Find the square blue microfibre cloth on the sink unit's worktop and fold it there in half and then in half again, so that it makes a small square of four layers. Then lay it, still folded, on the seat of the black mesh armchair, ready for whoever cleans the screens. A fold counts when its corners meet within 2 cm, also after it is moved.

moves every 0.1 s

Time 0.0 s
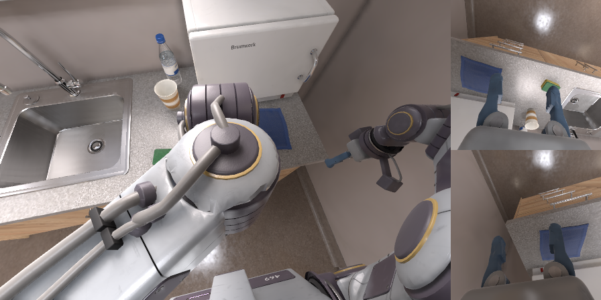C567 R579604287500600500402500480072e542529243 L498581274500600500402500480072e461528222

hold
Re503498497
Re508494492
Re513491487
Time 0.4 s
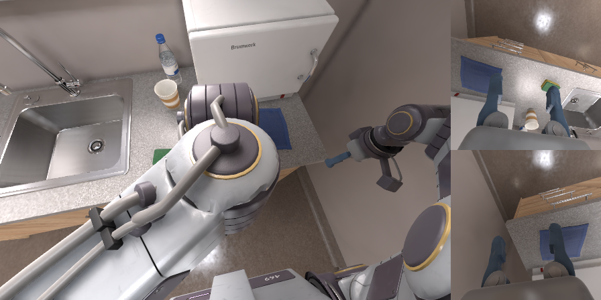C567 R579605287500600500402500480072e542528242 L498581274500600500402500480072e461528222

Re514492487
hold
hold
hold
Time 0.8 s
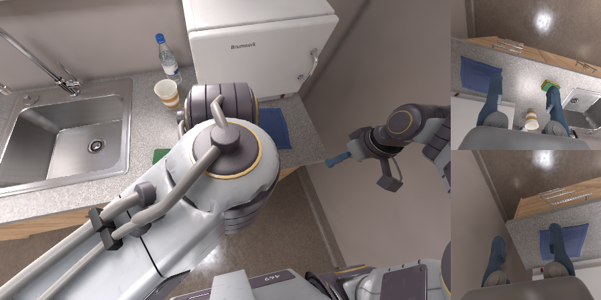C567 R579604287500600500402500480072e546526239 L498581274500600500402500480072e461528222

hold
hold
B500493500
B500480500
B500465500
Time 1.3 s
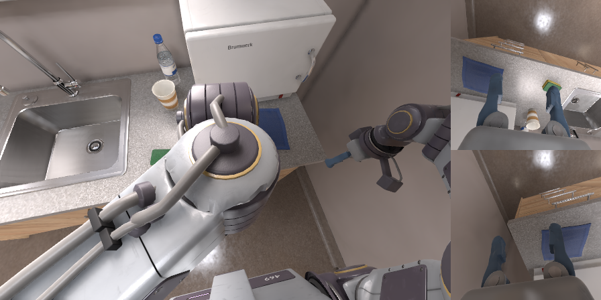C567 R579605287500600500402500480072e544526238 L498581274500600500402500480072e460528222

B500452500
B500442500
B500438501
B501438501
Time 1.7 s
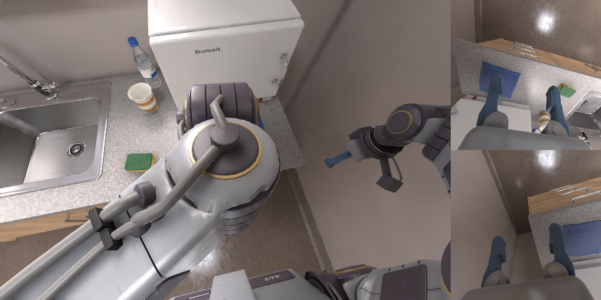C567 R579604287500600500402500480072e546526239 L498581274500600500402500480072e461528222

B501443500
B500452500
B500465500
B500480500
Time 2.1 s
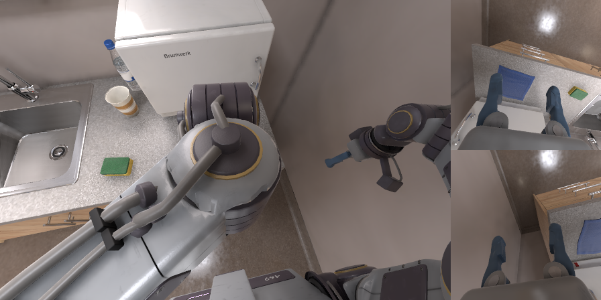C567 R579604287500600500402500480072e545526239 L498581274500600500402500480072e460528222

hold
hold
hold
hold
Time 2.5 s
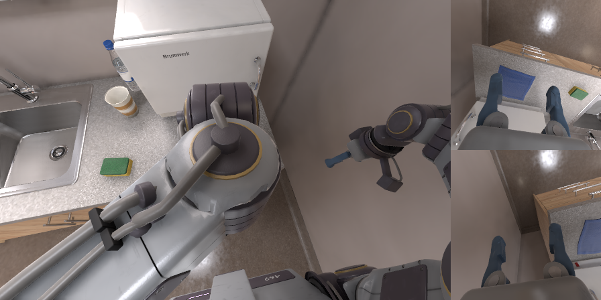C567 R579604287500600500402500480072e546526239 L498581274500600500402500480072e462528222

hold
hold
R493502504500496500478 L497505505500505500478
R486504509500491500500 L494510511500510500500
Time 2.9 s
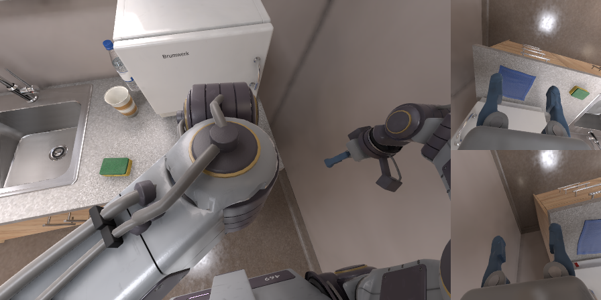C567 R578605288500600500402500478072e546526239 L498582275500600500402500482072e461528223

R477508515500485500500 L490516519500516500500
R471510519500482500500 L488520524500521500500
R468511522500480500500 L487522527500524500500
R466511523500479500500 L486524527500525500500
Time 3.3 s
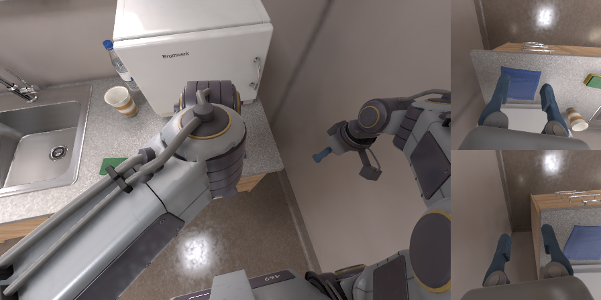C567 R569608294500600500409500459050e543528242 L494588283500600500400500505050e461530227

R465511523500478500500 L485524528500525500500
R465511522500478501500 L485524528501525500500
R465511522500478501500 L485524528501525500500
R466511523501478501500 L486524528501525500500
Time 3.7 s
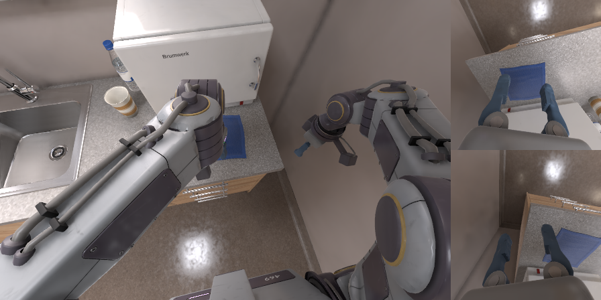C567 R558611301500600499422500438050e541531247 L489596291500600500406500533050e461534232

R466511523501478500500 L486524529501525500500
R465511523501478500500 L486524528500525500500
R465512523500478500500 L485524528500525500500
R465512523500478501500 L485524528500525500500
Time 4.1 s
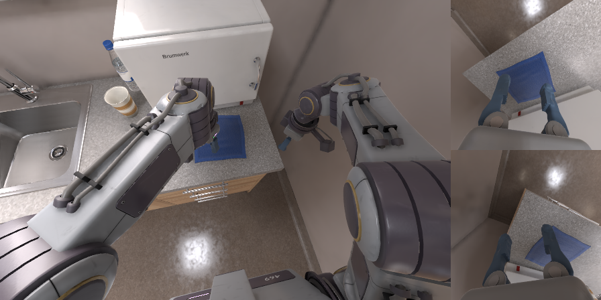C567 R547615309501600500440500420050e538535252 L484604301500600499418500558050e462539239

R466512523500478501500e499513517 L485524529501526500500
R466511523500478501500 L486524529501526500500
R466511523501478500500 L486524529501525500500
R466511523501479500500 L486524528501525500500
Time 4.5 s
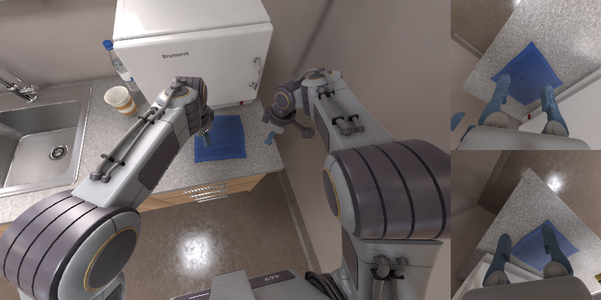C567 R535619316500600500461500408050e537540258 L480612310500600499438500579050e463546245

R466511523501479500500 L486525528501525500500
R465511522500478501500 L486525528501525500500
R466512522500478501500 L486526528501525500500
R467514522500478501500 L487527526500525500500
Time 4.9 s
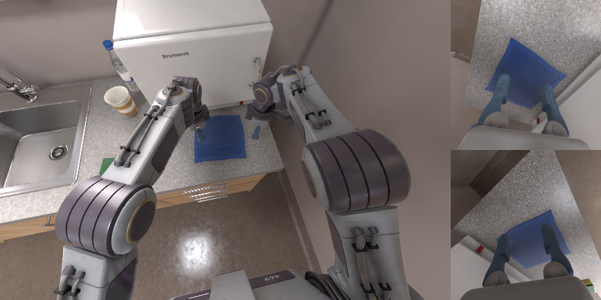C567 R524622323500600499485499401050e535547264 L475620319500600500463500593050e462556252

R468518522501478500500 L488529524500525500500
R471522520501479500500 L489531521501524500500
R479527515501484500500 L493532515501519500500
R487529509501490500500 L496532509501512500500
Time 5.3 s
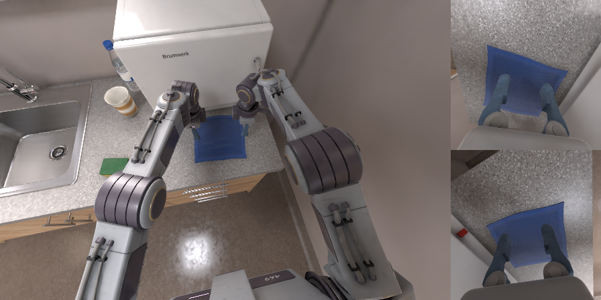C567 R515630329500600500507500400050e534558271 L472630325500600500487500599050e461570258

R495527504 L499527504
R499522502500498500500 L500521502
R500514501 L500512501501501500500
hold
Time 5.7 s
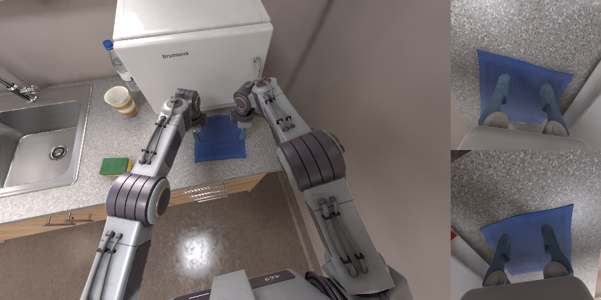C567 R514636330500600500510499400050e533563273 L472636326500600500490500600050e461575259

L500502500
L500501500500500500500
hold
L500500500
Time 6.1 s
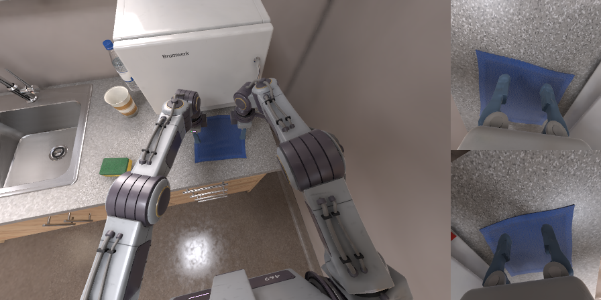C567 R514637330500600500510500400050e533563273 L472637326500600500490500600050e461575259

hold
R498506501 L500505502
R495516503 L500516504500499500500
R493527505500499500500 L500527505
R493533505 L500534505
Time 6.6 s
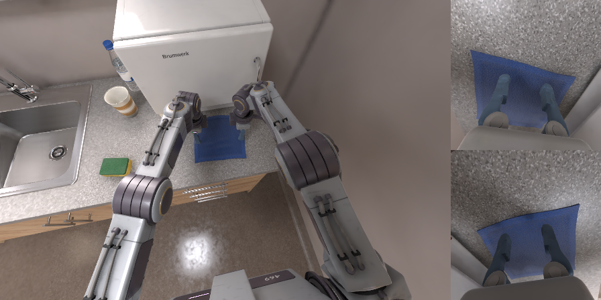C567 R513641331500600500510500400050e533567274 L472641327500600500490500599050e461581260

R495530503 L500530503e501548501
Le501535500
R499509501 L501509500
hold
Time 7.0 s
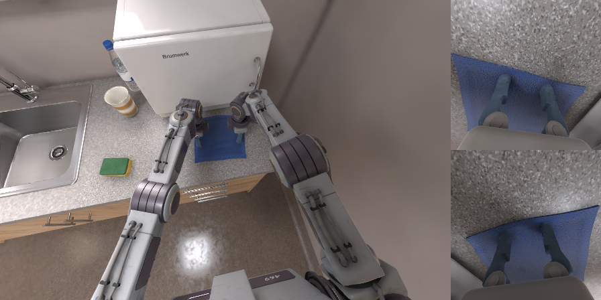C567 R512648332500600500511500401050e533572276 L471648327500600500490500599050e461593260

R500502500
hold
R500502499500500500490 L500502500500500500490
R501501500500500500490 L500502500500500500490
R501501500500500500490 L499502500500500500490e499496500
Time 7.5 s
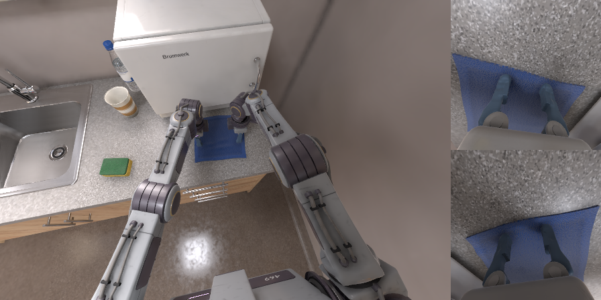C567 R512648332500600500511500401047e533572276 L472648328500600500490500599046e461593260

R502501499500500500490 L499502499500500500490
R502501499500500500490 L498501498500500500490
R502501499500500500490 L498501498500500500490
R502501499500500500490 L498501498500500500490
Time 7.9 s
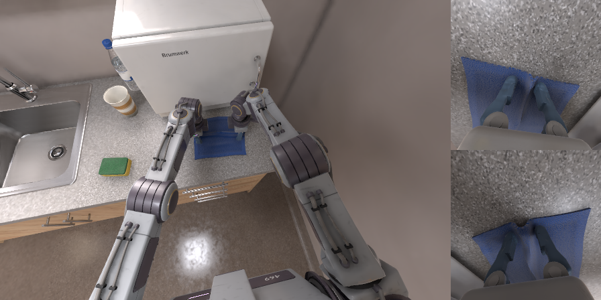C567 R512647332500600500511500401030e533571276 L471647328500600500490500599029e461588260

R502500499500500500490e501493500 L498501499500500500490
R502501499500500500490e502489499 L499501499500500500490
R501500500500500500490e505487500 L499501500500500500490
Re507489500 L500501500500500500496
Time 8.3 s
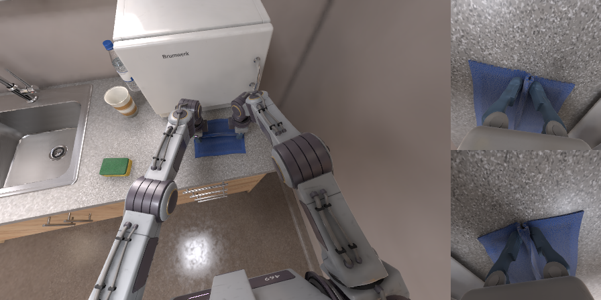C567 R513648332500600500511500401014e534570276 L471648327500600500490500599013e461589260

hold
Re507496502
hold
R500500499e508503504
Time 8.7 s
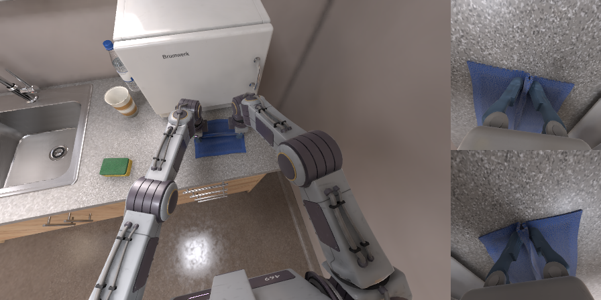C567 R512648332500600500511500401010e536568276 L471648327500600500490500599011e461589260

R500500499500500500495e507508505 L500501500500500500494
R501500499500500500495e505510505 L499500500500500500494
R502500499500500499495e502505502 L499500500500500500494
R502500499
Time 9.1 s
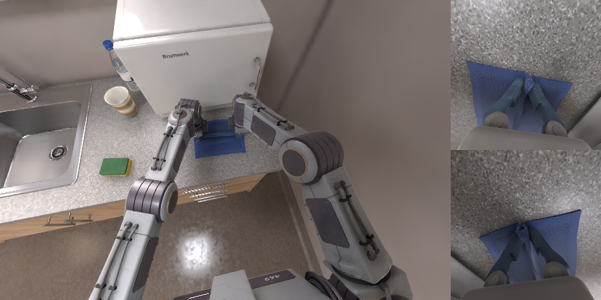C567 R513648332499600500511500401006e538570277 L471648327500600500490500599005e461589260

R501500500500501499500
R500496499 L499496500
R499489499 L498489499
R497477498501499500500 L495477497501499500490
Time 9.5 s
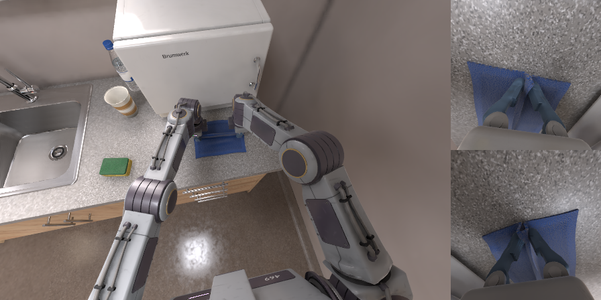C567 R513647332500600500511500401004e538569277 L471647327500600500490500599004e460587260

R494464498503498500490 L493464495503498500500
R489455496505497501500 L488455491505497501500
R483452493507496501500 L484451487507496501500
R476458489508496501500 L476457482508495501500
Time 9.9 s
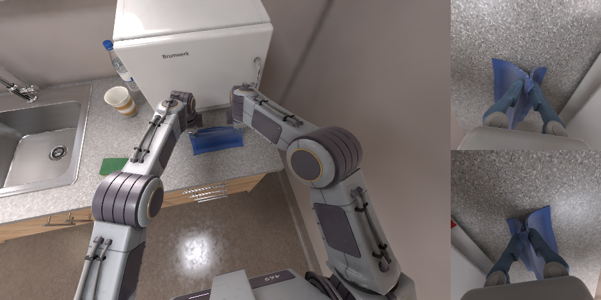C567 R509634330499600505513505401004e538560273 L467634325499600505487495599004e459567257

R468467485508495501500 L469466477508495501500e484438473
R464477483508495501500 L464476474508496501500
R464485482507496501500 L465484474507496502500
R473491486506497501500 L473490480505497502500
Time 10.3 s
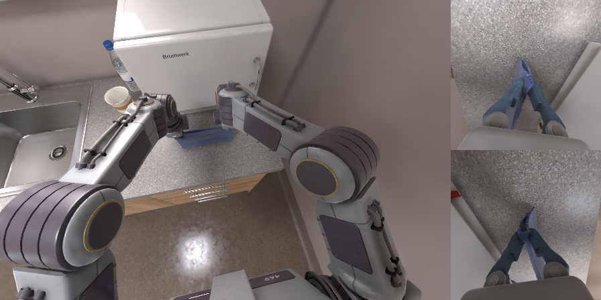C567 R499625325498599514518514403003e535552268 L457625318498599515482485597004e454549249

R484496492 L484495488
hold
hold
R500500500
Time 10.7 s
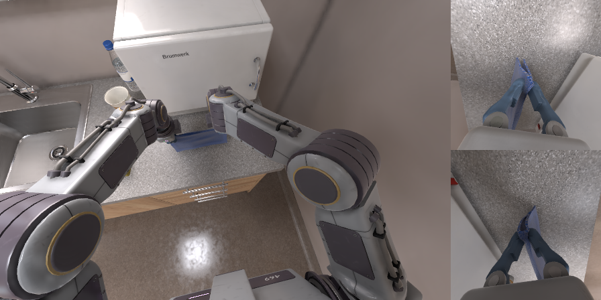C567 R495624323497599517519517403003e533551266 L453624315497599517481483597004e452545246

hold
R501501500 L500501500501500500500
R501509496505500501500 L501509496506500501500
R503519490512500502500e515492500 L502519490512500503500e500490491
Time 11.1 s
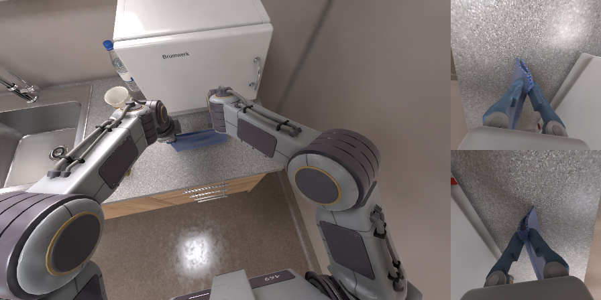C567 R495624323497598518519518404003e534551266 L453624315497598518481482596004e453545246

R505525476518500503500 L504524476518500504500e503483484
R508523463521500504500 L507523463520500504500
R509521454521499504500 L508521454520500504500
R510522450519499504500 L509522450519500504500e508485483
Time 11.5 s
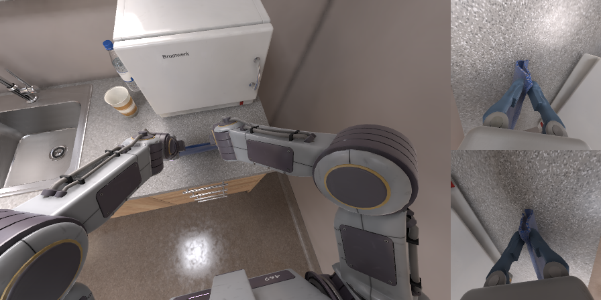C567 R497632314493592538518539410003e540545264 L455632305493592538481461590004e454539240

R510525452517499504500 L508525452517500504500e506494492
R509527456515500503500 L508527455515500503500e502503503
R508526463511500502500 L507526463511500503500e504509510
R506524471507500501514 L506524471507501502513e503513514
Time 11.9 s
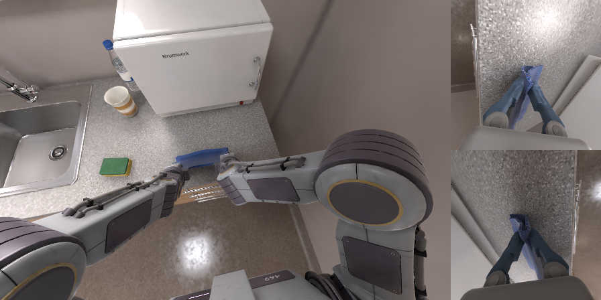C567 R500640299489584554517555418003e536544261 L458640290489584553483446582004e456538239

R504517481 L504516481504501501500e503511511
R502509490502500500526 L502508490502500500526e501506506
R501501495 L501501495
R501496497500500500519 L501497497500500500523
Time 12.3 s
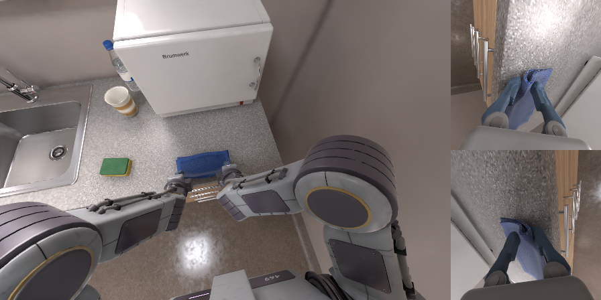C567 R501644294489582556516558420025e532546261 L459644285489582556483443580021e456541242

R501493496 L501493496
R501489494 L501489493
R502483488 L502482488
R504476483500500500536 L503476483500499500521
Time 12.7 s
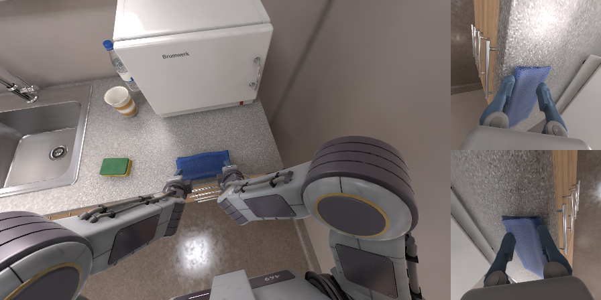C567 R501641292489582556516557420035e533543259 L459641283489582556484443580036e456538238

R509475491494499502500 L504475486499494498500
R515478505487498504500 L503478493497487495500
R520482518481497507500 L502481503495481493500
R522484525479496508500 L503483508494478492500
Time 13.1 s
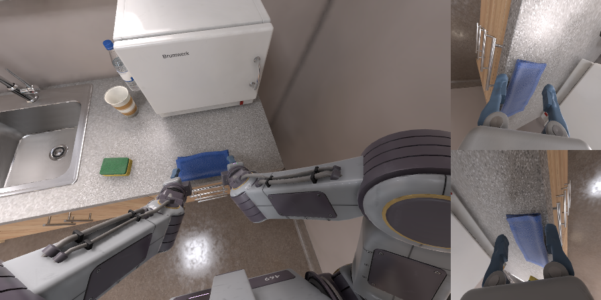C567 R505634291485587547516549414065e547537258 L460633280486584553473445579057e456532231

R523485525478495509500 L504486509494477492500
R523485525477496509500 L507489510494476491500
R524484526477496509500 L510493511494476491500
R523484526477496509500 L512496512494476491500
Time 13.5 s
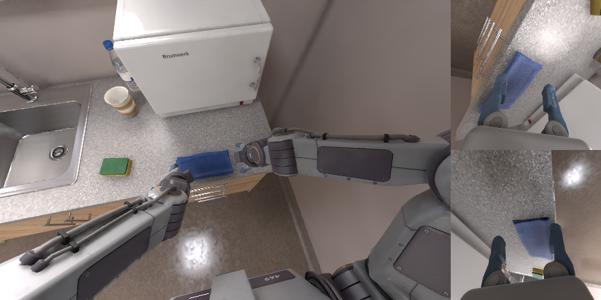C567 R512629299476594526516530406071e567539262 L462630283482588544451453573057e455531230

R522484524479496508500 L512498512494477492500
R520485522480497508500 L513500512495477492500
R517488518484497506500 L513501512495477492500
R513491515487498505500 L514502512495477491500
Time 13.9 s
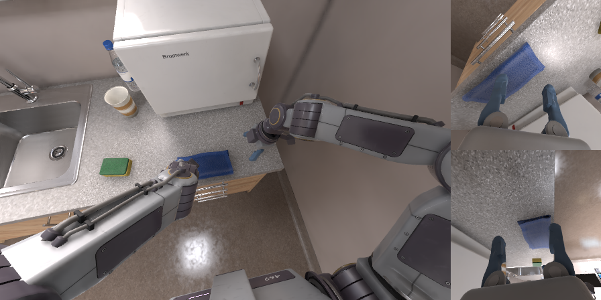C567 R519624307466594500519507402071e575544265 L466629287481593532426465558057e456534234

R509495509492498503500 L514502512494477491500
R504497505 L514503512494477491500
L514502512494477491500
L514502512495477491500
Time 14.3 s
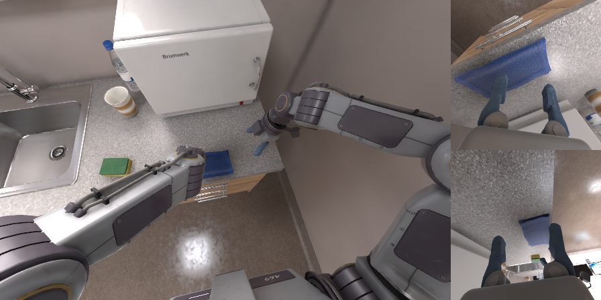C567 R521622310463593493520500402071e575546266 L470630291483596522412475541057e457538239

L514503512495477491500
L514504511495477491500
L514506511494477492500
L513508510494477492500
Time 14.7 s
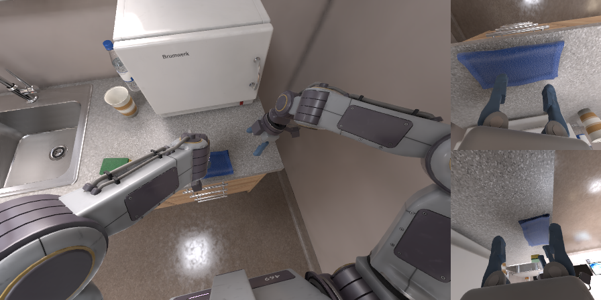C567 R521622310463593493520500402071e575546266 L476631295489599511402487514057e456543244

L510511508494478492500
L507514504495479492500
L503514502496481492500
L501513500496483493500
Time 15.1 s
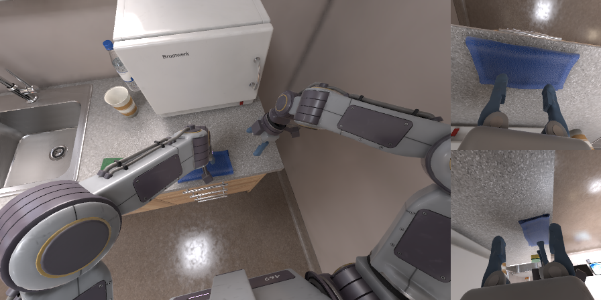C567 R521622310463593493520500402071e575546266 L478635297496600503401496490057e455549249

L501509500497488495500
hold
L501502500
hold
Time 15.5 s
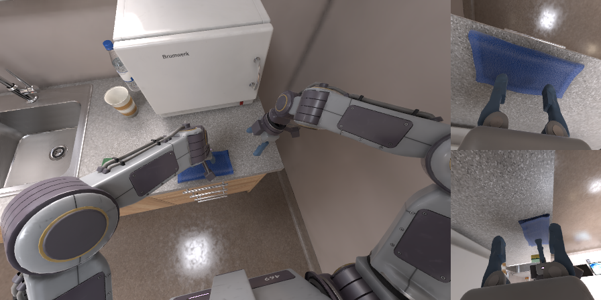C567 R521622310463593493520500402071e575546266 L479637297500600500402500480057e452551250

hold
hold
L498510506500502500500
L497520512500503500500
L497530513500504500500
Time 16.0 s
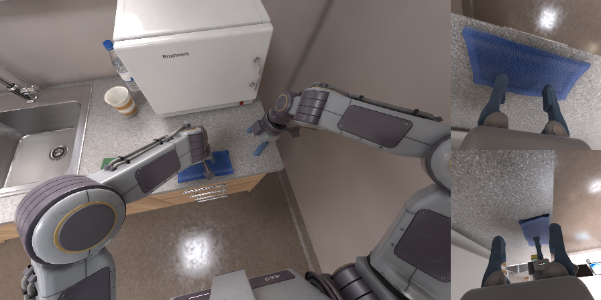C567 R521622310463593493520500402071e575546266 L478641299500600499402500482057e453553252

L498532511
L499525506
hold
hold
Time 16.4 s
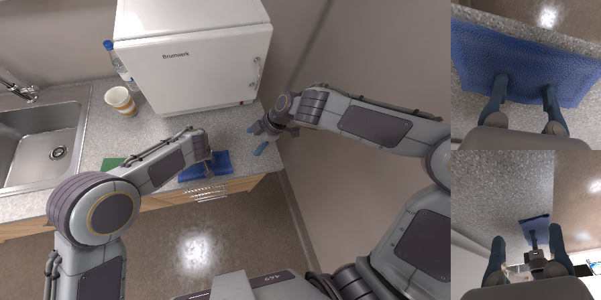C567 R521622310463593493520500402071e575546266 L478648301500600499401500484057e454559255

hold
hold
L500503500501500500490
hold
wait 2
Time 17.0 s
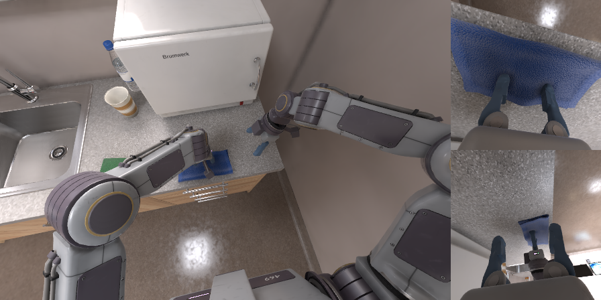C567 R521622310463593493520500402071e575546266 L478648301500600501401500484049e454559255

hold
L500503499499500501497
hold
hold
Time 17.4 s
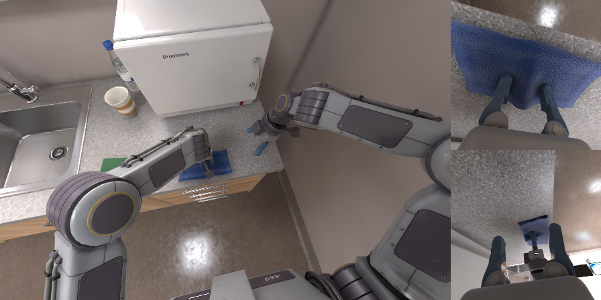C567 R521622310463593493520500402071e575546266 L478647302500600500401500484046e455559255

L500503499500500500490
hold
L499503499500500500490
R500500499 L499503499500500500490
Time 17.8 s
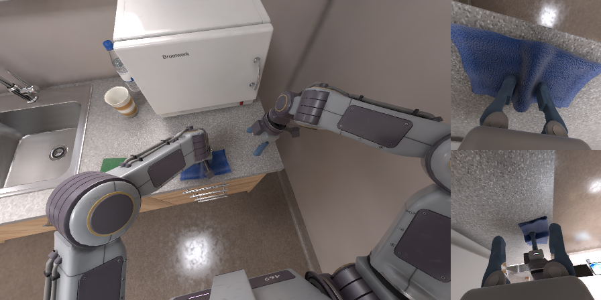C567 R521622310463593493520500402071e575546266 L478647302500600500401500484031e454559255

L499503499500500500490
L500503499500500500490
L500503499500500500490
L500502498500500500490
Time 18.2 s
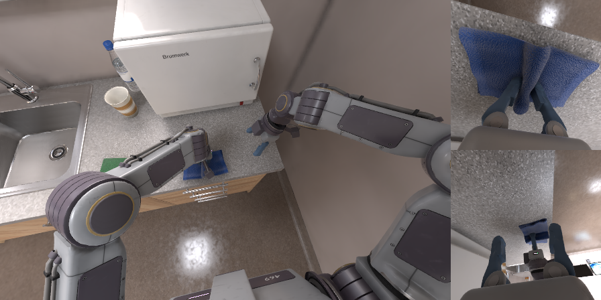C567 R521622310463593493520500402071e575546266 L478648302500600500401500484013e454559255

L500502499500500500493
L500502499499500500495
L500498499499500499500
L500490499500500498500
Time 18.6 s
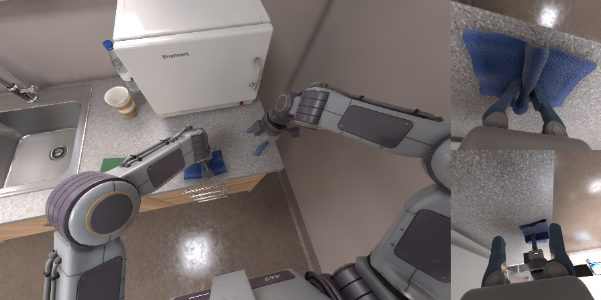C567 R521622310463593493520500402071e575546266 L478647301501600500401501484008e454559255

L500478499501500493500
L502465499502500487500
L505455501503500482500
L509451502503501480500
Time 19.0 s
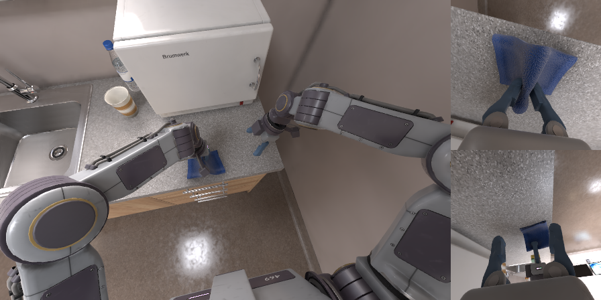C567 R521622310463593493520500402071e575546266 L478636301514599503402515484008e447553252

L515454502503502479500
L521460503503503478500
L520470503502503482500
L513482502501502488500
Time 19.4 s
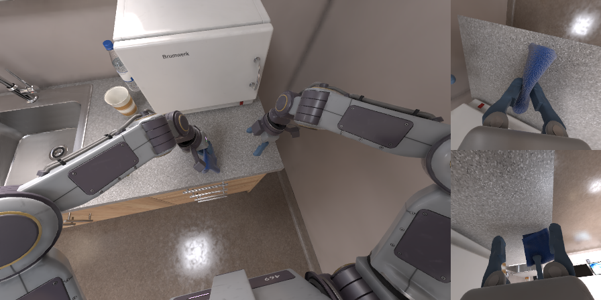C567 R521622309463593493520500402071e575546266 L484624302536593505407536487008e437550248

L506492501
hold
hold
hold
